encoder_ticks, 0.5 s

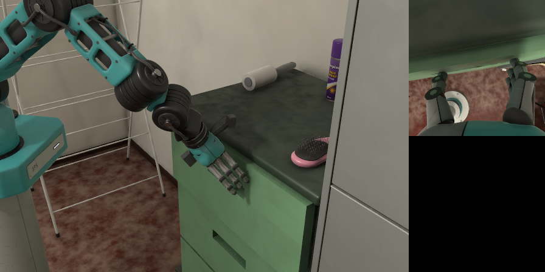R joints 14 49 91 -27 17 51, 644 -20 917, 43 35 -83, 62 -78 0, 105, tips 0 -60 122, 19 61 123, 0 60 123, -19 60 123. Camera 777 -881 1477, -18 86 -47, 98 20 -1
2212,2601,3080,1735,2242,2630,105,0,-60,122,19,61,123,0,60,123,-19,60,123

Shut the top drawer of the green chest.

2190,2612,3052,1744,2245,2655,106,0,-62,122,19,58,124,0,60,123,-19,60,123
